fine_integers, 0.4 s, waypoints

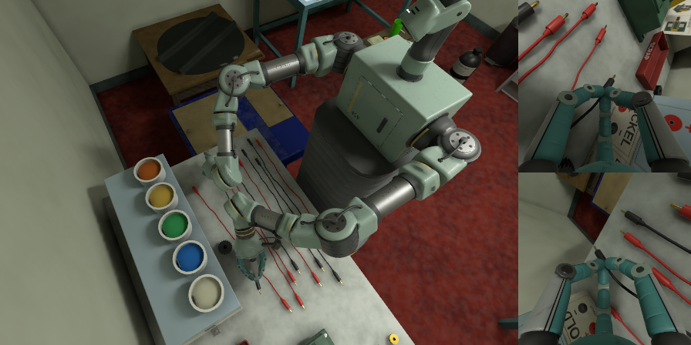R 543 -260 862, 0 -72 -70, -1 70 -72, 3, tips 0 -9 145, 9 3 146, -9 3 146. L 599 183 863, 17 69 -71, 17 69 71, 2, tips 0 8 146, 9 -4 145, -9 -4 145. Base. Camera 678 296 1788, -26 -40 -88, -86 51 2
54276,-25991,86210,-96,28932,-12203,267,0,-878,14504,922,307,14576,-895,323,14573,59899,18276,86299,3374,27959,11598,210,0,753,14553,886,-376,14538,-904,-428,14533,0,0,0

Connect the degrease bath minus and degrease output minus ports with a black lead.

53998,-24430,87837,-3807,27289,-11545,0,0,-782,14456,555,260,14409,-532,268,14407,55865,18247,87110,5613,26679,11366,0,0,637,14481,490,-232,14358,-529,-354,14363,0,-2,2
